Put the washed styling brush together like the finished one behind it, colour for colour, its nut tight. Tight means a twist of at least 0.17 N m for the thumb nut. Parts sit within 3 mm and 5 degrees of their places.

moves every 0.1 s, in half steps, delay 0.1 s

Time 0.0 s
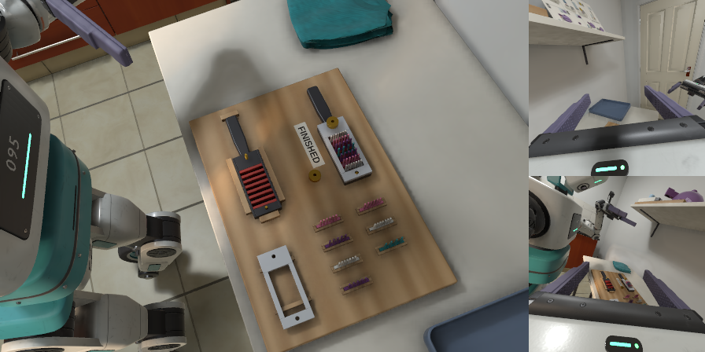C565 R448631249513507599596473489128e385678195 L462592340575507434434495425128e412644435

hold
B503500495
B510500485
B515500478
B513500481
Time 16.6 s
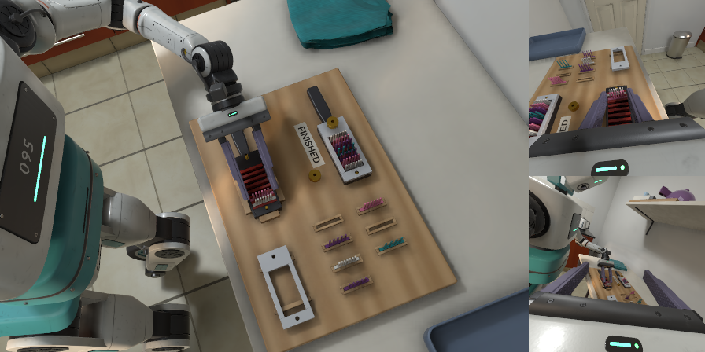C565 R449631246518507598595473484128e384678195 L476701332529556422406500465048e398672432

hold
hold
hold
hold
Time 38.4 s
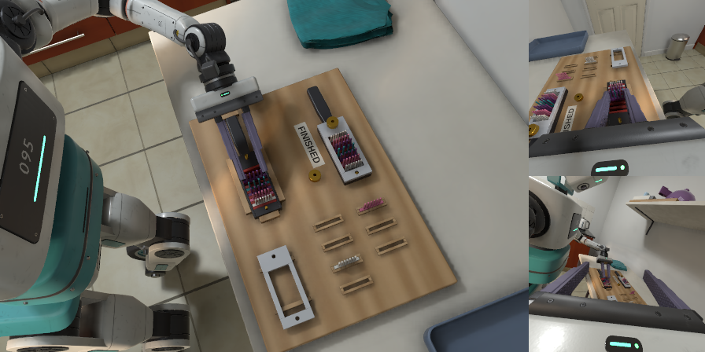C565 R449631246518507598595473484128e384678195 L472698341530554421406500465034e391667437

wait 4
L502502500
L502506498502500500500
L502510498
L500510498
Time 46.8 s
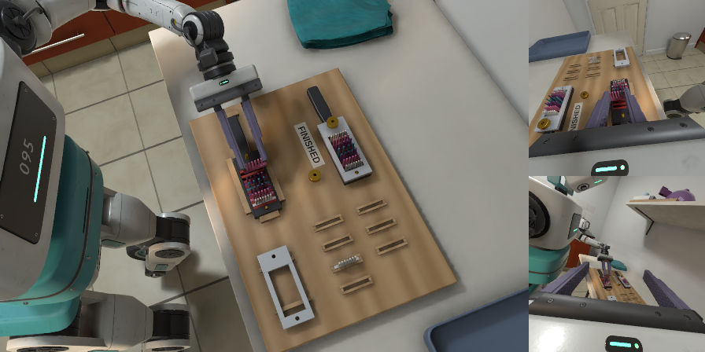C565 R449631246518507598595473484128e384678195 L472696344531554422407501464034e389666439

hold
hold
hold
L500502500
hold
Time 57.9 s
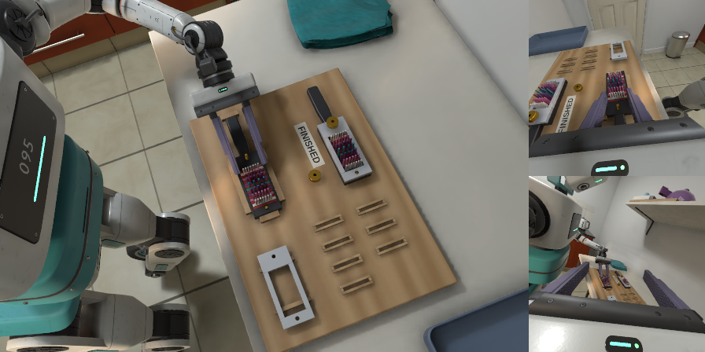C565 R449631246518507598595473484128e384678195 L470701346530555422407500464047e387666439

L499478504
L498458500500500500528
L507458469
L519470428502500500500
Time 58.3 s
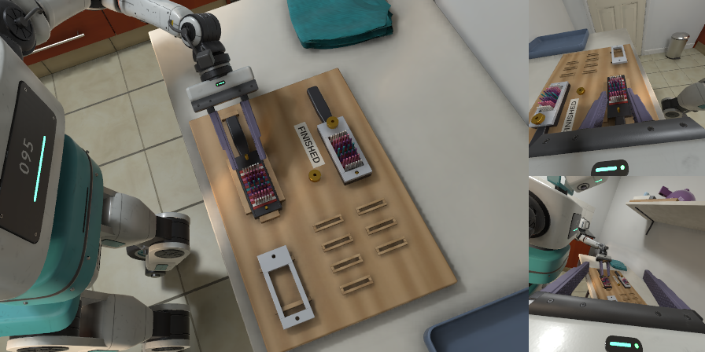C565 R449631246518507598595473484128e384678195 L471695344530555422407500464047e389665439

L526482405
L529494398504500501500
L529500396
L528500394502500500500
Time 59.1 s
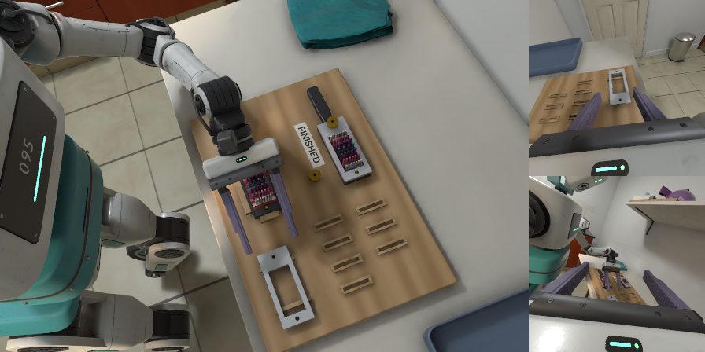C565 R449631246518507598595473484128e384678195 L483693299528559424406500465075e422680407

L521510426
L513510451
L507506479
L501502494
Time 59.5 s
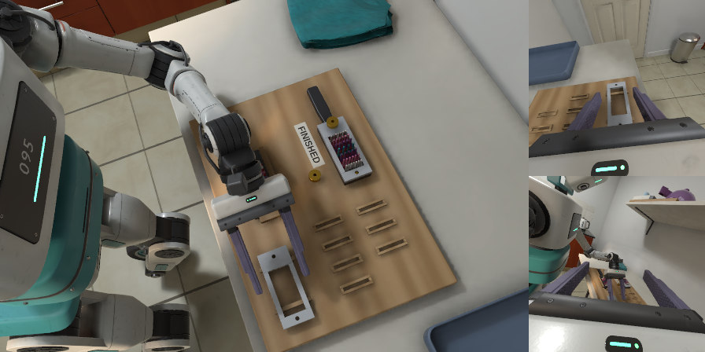C565 R449631246518507598595473484128e384678195 L486694287529559425407500464075e427681396

hold
hold
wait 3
L502520502
L504540501
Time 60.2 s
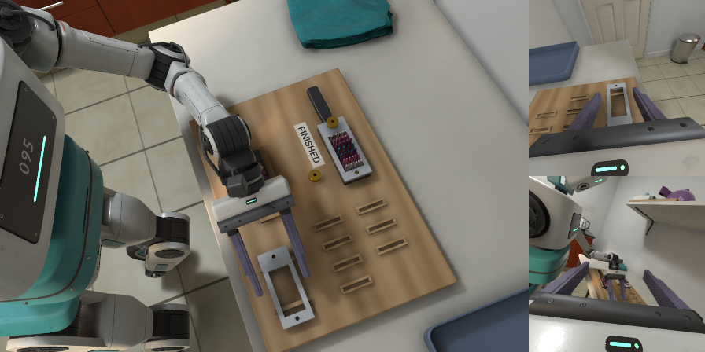C565 R449631246518507598595473484128e384678195 L487696287529559425407500464075e427681397

L502544502
L502534502
L502518500
L500506500
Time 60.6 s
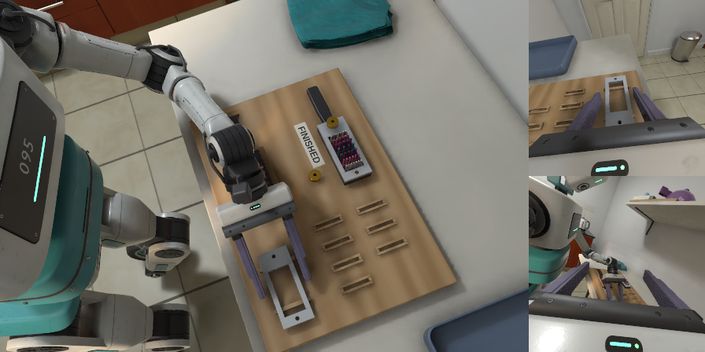C565 R449631246518507598595473484128e384678195 L487703288529559425407500464075e424683397

hold
L500500500500502500476
hold
L500500500
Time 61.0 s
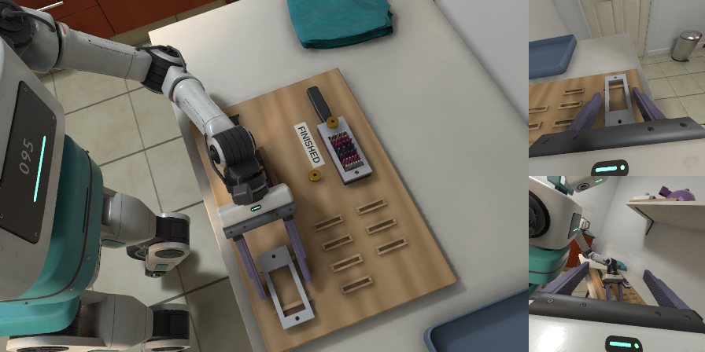C565 R449631246518507598595473484128e384678195 L487704288529559424406500465075e424683397

hold
hold
hold
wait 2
L500480500
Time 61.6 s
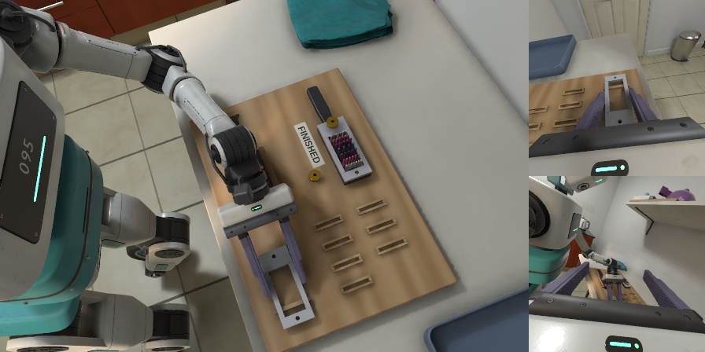C565 R449631246518507598595473484128e384678195 L487704288529559424406500465057e424683397

L499458504e510494498
L493446521
L488446542
L482464569
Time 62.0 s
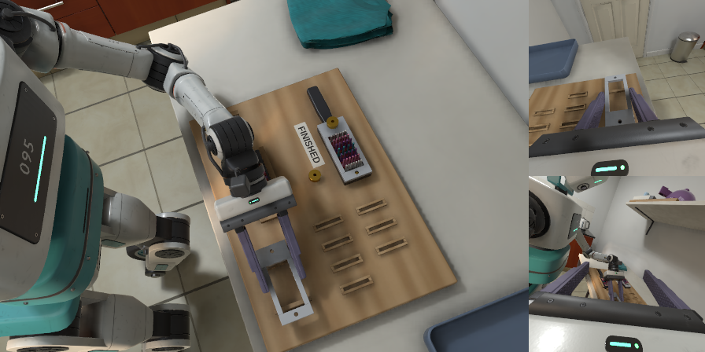C565 R449631245518507598595473484128e384678195 L486695291529559424406500465057e426681400

L477488588
L474498597
L473500599
L473502599
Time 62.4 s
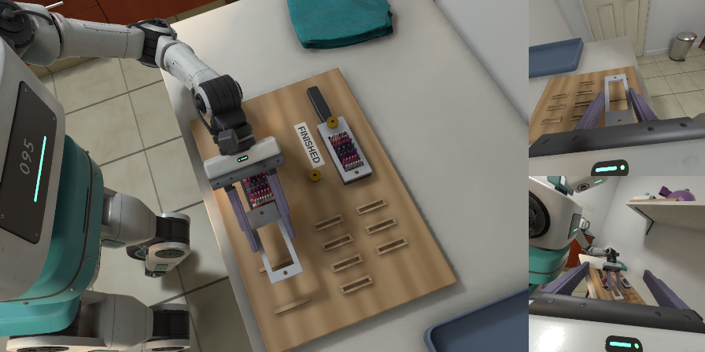C565 R449631246518507598595473484128e384678195 L481691310529559424407500464057e415677418

L475502599
L476500597
L477502588
L481508564
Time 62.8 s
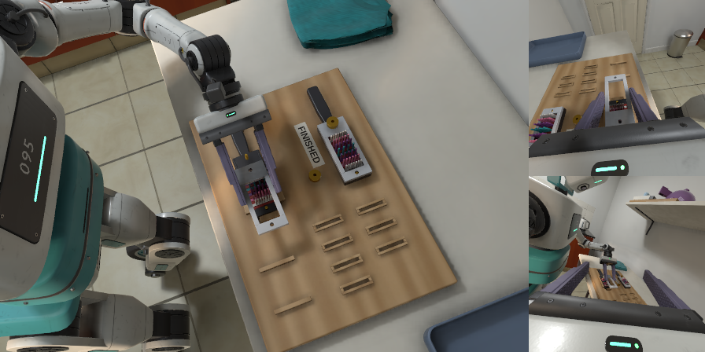C565 R449631246518507598595473484128e384678195 L475691332529559424407500464057e400670433

L490514538
L496512517
hold
hold
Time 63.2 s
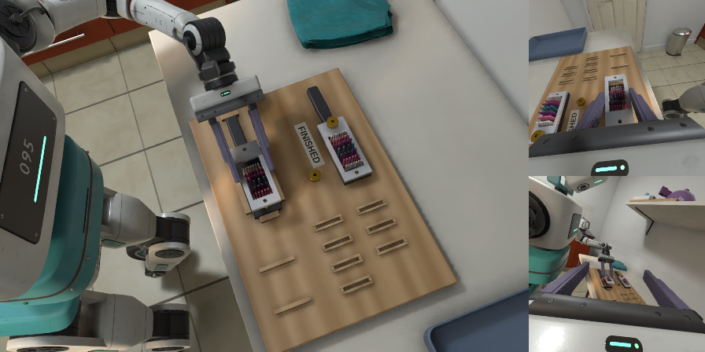C565 R449631246518507598595473484128e384678195 L473694339529559424406500465057e396668436

hold
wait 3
L500508500
L500518498502500500500
L500520498
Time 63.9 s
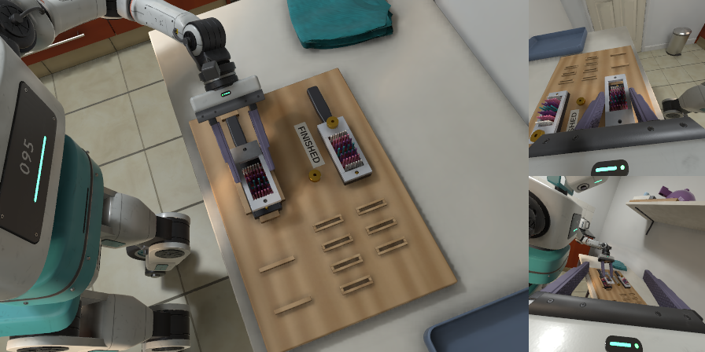C565 R449631246518507598595473484128e384678195 L473695339529559425406500465057e396668436

L500516500
L500514502
L500514500
L500516500
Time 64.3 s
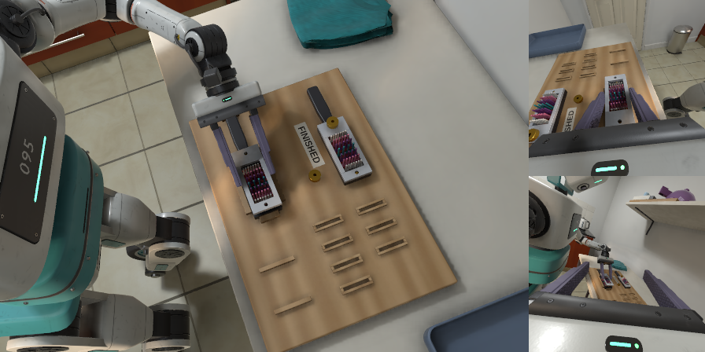C565 R449631246518507598595473484128e384678195 L473698339529559425406501465057e395669435

L500514500
L500512500
L500512500
hold
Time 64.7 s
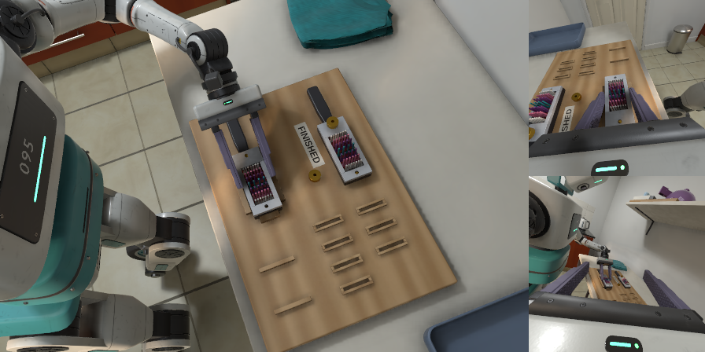C565 R449631246518507598595473484128e384678195 L473701339529559425406501465057e395670435

hold
L500502500500500500517
hold
hold
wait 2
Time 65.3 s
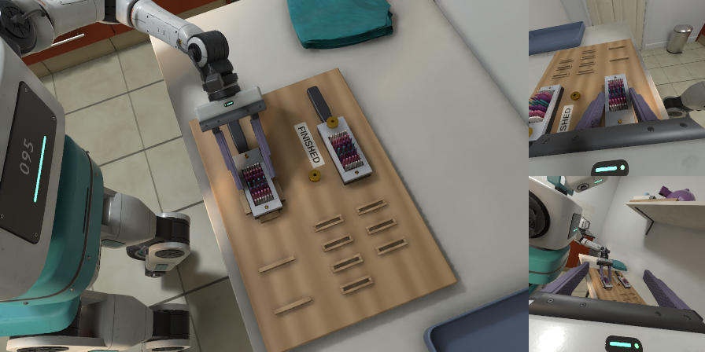C565 R449631246518507598595473484128e384678195 L473702339529559425406500465069e394670435

hold
hold
hold
L500480500
L502458500500500502466
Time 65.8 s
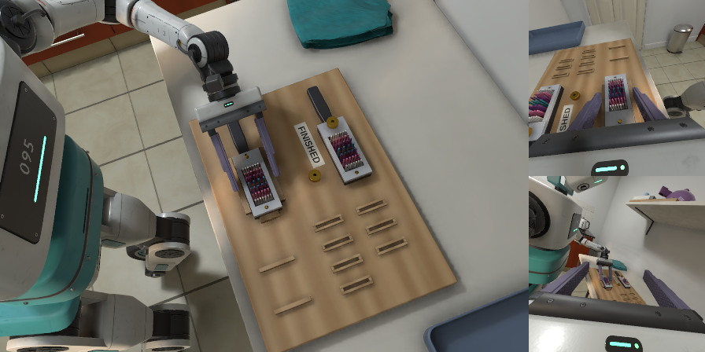C565 R449631246518507598595473484128e384678195 L473700339529559425406500465074e395670435

L508450501503492510500
L514456502507482519500
L525476502511470531500
L535494505513458543500
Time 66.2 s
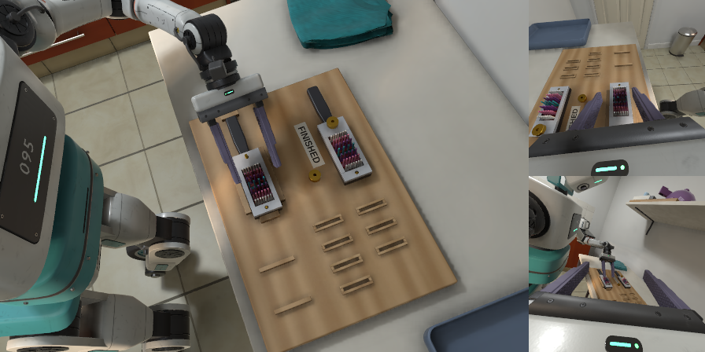C565 R449631246518507598595473484128e384678195 L476692339529567432413490453049e403667434

L539502506516450548500
L539502506517448548500
L537500506517448546500
L537500506517446542500
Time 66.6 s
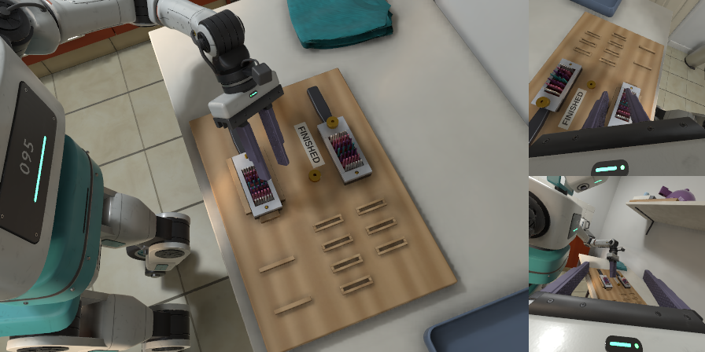C565 R449631246518507598595473484128e384678195 L485692340524584451444471422040e422665424

L537500506518442538500
L537500506520440535500
L537500506523438531500
L535498507525438529500e562450442
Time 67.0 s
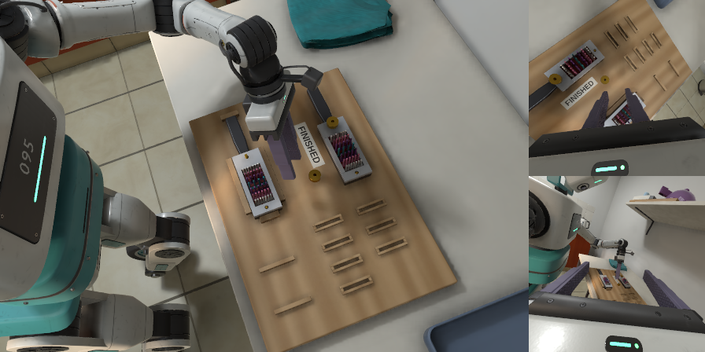C565 R449631246518507598595473484128e384678195 L493692342516595474492475404040e437659411

L535496507524438527500e557430451
L533498507524440525500e550422454
L527508506519448519500e540434455
L521516505517458516500e526458458
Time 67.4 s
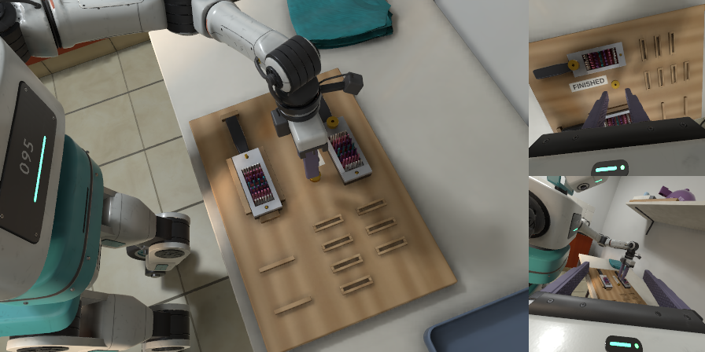C565 R449631246518507598595473484128e384678195 L500692343504600496537495407040e448643400

L513528504509476509500e512486474
L506534501502492502500e501510492
L502524500
hold
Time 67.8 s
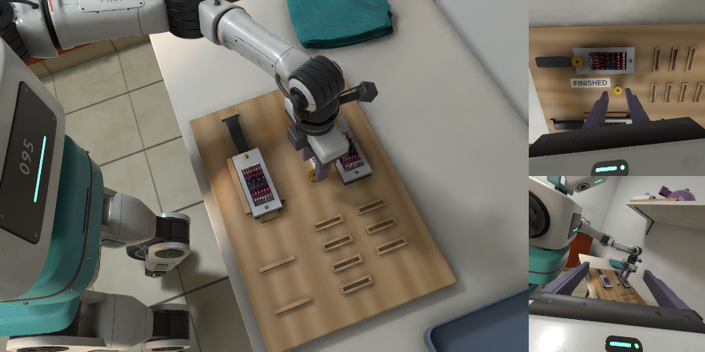C565 R449631246518507598595473484128e384678195 L502698344500600500547500412040e450643396

L500500500500500500500
hold
hold
L498520498
L497540496
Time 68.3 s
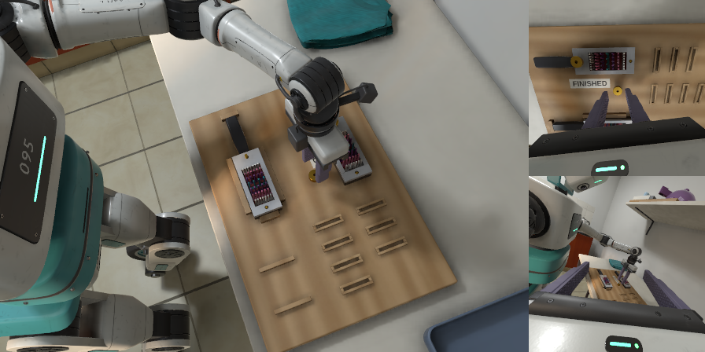C565 R449631246518507598595473484128e384678195 L502699344500600500547500412040e449644396

L500542498
L502530498
L500518498
hold
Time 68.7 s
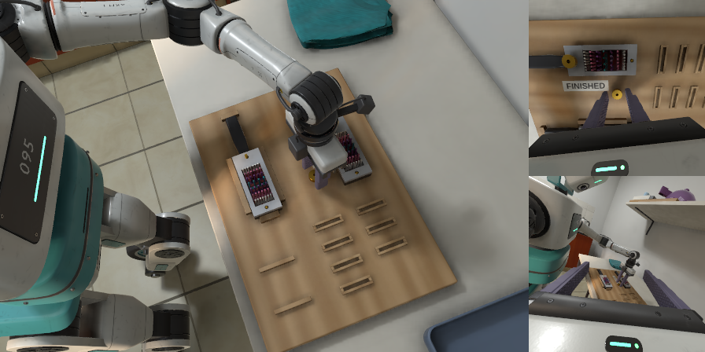C565 R449631246518507598595473484128e384678195 L502707343500600500547500412040e449647395

hold
L500498500500500500473
hold
hold
hold
